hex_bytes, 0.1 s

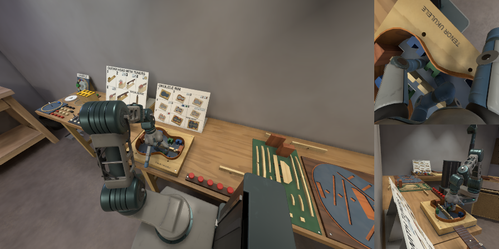R -171 654 457, 18 97 -15, -91 22 35, 34, tips 0 -47 157, 128 0 134, 0 6 155, 24 0 99. Base. Head -69 43. Camera 694, 0 68 73, 100 0 0

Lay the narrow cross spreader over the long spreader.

8017F07B3800800800CA3800800800800800800800800800800800800800800800800800
